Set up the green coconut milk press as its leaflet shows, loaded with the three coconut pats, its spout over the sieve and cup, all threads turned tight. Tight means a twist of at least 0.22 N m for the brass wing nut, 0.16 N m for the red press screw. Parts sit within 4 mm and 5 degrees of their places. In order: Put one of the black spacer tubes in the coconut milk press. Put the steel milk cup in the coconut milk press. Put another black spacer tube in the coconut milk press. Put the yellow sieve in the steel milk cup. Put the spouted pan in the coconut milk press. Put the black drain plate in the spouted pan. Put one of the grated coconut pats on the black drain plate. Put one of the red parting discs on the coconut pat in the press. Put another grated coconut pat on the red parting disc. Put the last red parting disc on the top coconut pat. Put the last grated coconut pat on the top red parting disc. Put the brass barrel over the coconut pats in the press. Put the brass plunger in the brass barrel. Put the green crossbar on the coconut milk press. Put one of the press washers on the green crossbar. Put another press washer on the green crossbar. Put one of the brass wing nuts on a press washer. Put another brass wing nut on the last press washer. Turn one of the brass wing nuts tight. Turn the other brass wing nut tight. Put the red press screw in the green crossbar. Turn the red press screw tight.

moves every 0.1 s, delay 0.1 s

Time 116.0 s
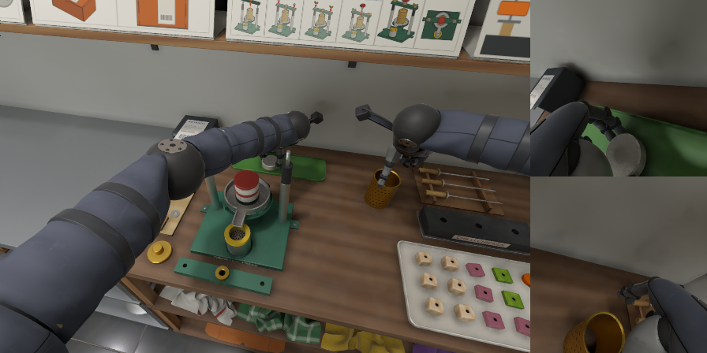C546 R578615364500600500567500574096t515488623i524605624m506605626r490540566l478539559e616550287 L503639398500600500562500421050t515487624i524422625m506422625r490459561l478460555e464572321

Rt500508501i500494501m500496500 L500476498
Ri500495500m500496500 L498464494
Rt500503501i500499501m500498500 L497458487
Rt500513501i500494501m500493500r500500498l501500498 L495459476
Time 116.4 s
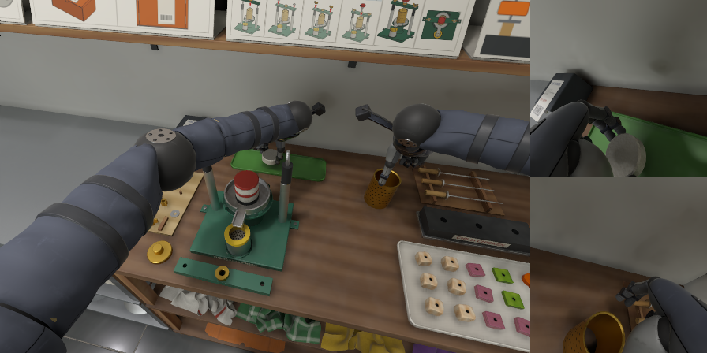C546 R578615364500600500567500574085t515497625i523597626m506598626r490540566l478539559e616550286 L503627396500600500562500421050t515487624i524422625m506422625r490459561l478460555e456565324

Rt500502500i500499500m500499500r499500500l501500500 L492466465
Rt500509500i500495500m500496500r500500499l500500499 L490470460e464481503
Rt500492499i500502499m500502500r500500501l500500501 L489472458
Rr500500501 L489470460
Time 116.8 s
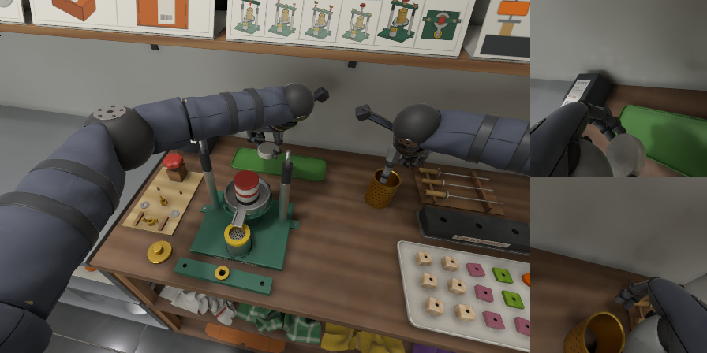C546 R579614364500600500567500574074t515505625i523594626m506594626r490540565l479539559e616550286 L500612381500600501561501421050t515487624i524422625m506422625r490459561l478460555e441556325

L489467463
L488466464e480470497
L486470462e479457494
L485480460e482458492
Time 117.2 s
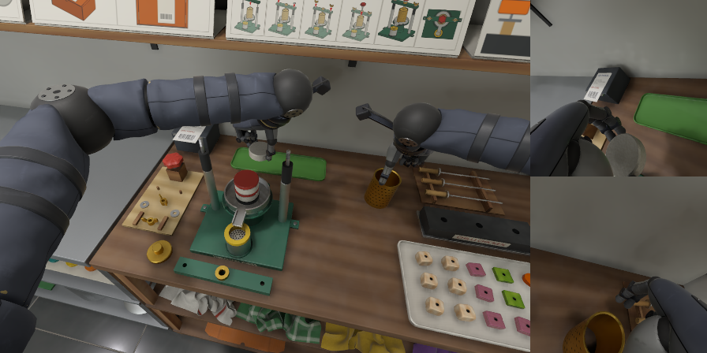C546 R579615364500600500567500574084t515497625i523596626m506597626r490540566l479539559e616550286 L495599365500600501561501421050t515487624i524422625m506422625r490459561l478460555e431545324

L485494459e484462490
L488505468e490473492
L492511480e496484495
L497509491e500493498
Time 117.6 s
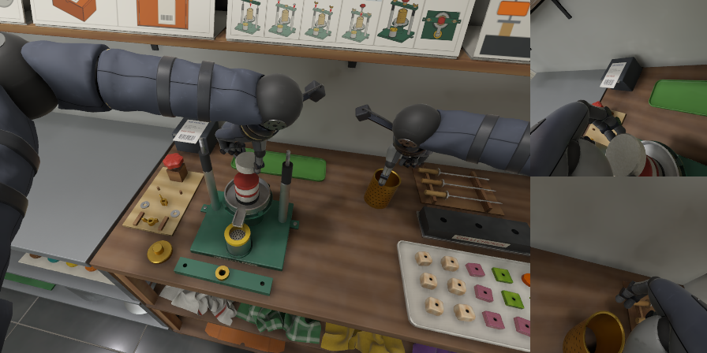C546 R579615364500600500567500574084t515497625i523596626m506597626r490540566l479539559e616550287 L489597350500600501561501421050t515487624i524422625m506422625r490459561l478460555e426533321

hold
hold
hold
L500503499
